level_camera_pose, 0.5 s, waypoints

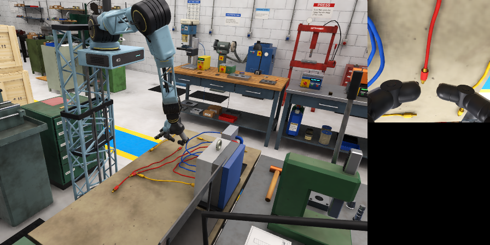R -10 677 1266, 12 93 34, -87 -7 49, 20, tips 0 -23 158, 30 123 159, 0 21 160, -30 125 157. Base. Camera 746, 2 40 92, 100 -5 0
R498669566512593534413493549020t500500500i500500500m500500500r500500500 B500500500

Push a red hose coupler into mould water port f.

R500685570514593533416494554021t500499500i500503498m500501500
